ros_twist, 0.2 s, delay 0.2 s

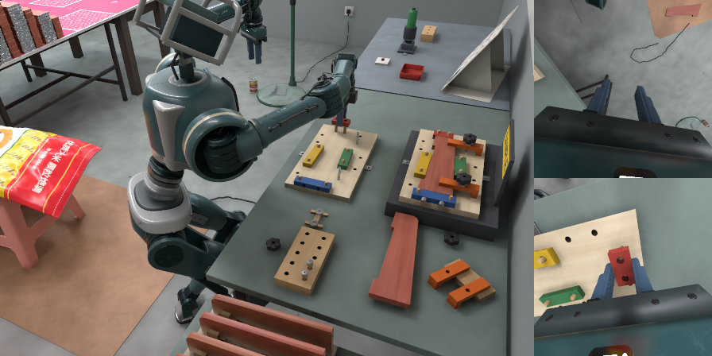R 546 58 849, 0 1 -100, 71 70 1, 29. L 351 379 991, 0 0 -100, -17 98 0, 41. Base. Camera -154 -1099 1605, 27 75 -60, 93 -36 -3

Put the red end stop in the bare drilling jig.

right_twist: {linear: {x: 0.001, y: 0.000, z: -0.048}, angular: {x: 0.00, y: 0.00, z: 0.00}}
right_gripper: {position: 0.000}
left_twist: {linear: {x: 0.000, y: 0.000, z: 0.000}, angular: {x: 0.00, y: 0.00, z: 0.00}}
left_gripper: {position: 0.041}
cmd_vel: {linear: {x: 0.000, y: 0.000}, angular: {z: 0.00}}
